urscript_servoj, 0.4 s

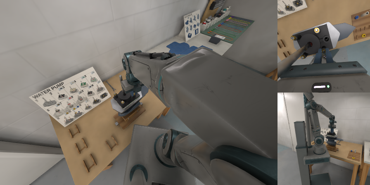R joints 12 -15 50 128 14 56 -9, 285 234 310, 8 7 -99, 63 -78 0, 12. Torso joints 463. Base. Head 9 55. Camera -5 161 739, 57 9 -82, 15 -99 0
servoj([0.2023, -0.2680, 0.8672, 2.2388, 0.2476, 0.9854, -0.1539])
rq_move(226)
set_torso([0.463])
set_base([0.000, 0.000, 0.0000])
set_head([0.1526, 0.9577])

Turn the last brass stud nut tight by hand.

servoj([-0.0080, -0.1901, 0.6621, 2.2200, 0.2307, 1.0128, -0.9612])
rq_move(191)
set_base([0.000, 0.000, 0.0001])
